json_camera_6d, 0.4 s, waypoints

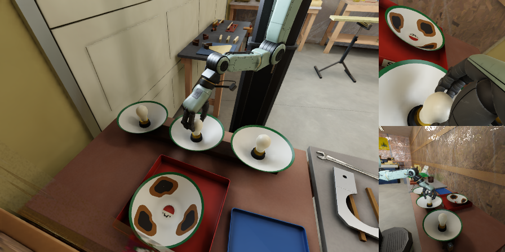R 33 -11 759, 2 72 69, -76 46 -46, 47, tips 14 23 148, 32 89 150, 8 90 150, -13 50 68. Base. Camera 1460, -1 -73 -69
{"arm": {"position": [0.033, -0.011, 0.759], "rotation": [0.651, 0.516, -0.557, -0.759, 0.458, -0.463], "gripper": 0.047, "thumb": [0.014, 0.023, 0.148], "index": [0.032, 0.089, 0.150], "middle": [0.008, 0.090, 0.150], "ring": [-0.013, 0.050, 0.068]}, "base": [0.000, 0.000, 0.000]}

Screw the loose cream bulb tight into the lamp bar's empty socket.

{"arm": {"position": [0.032, -0.012, 0.759], "rotation": [0.393, 0.632, -0.668, -0.919, 0.276, -0.281], "gripper": 0.029, "thumb": [0.025, 0.043, 0.145], "index": [0.030, 0.079, 0.148], "middle": [0.008, 0.078, 0.147], "ring": [-0.013, 0.052, 0.068]}, "base": [0.000, 0.000, -0.001]}
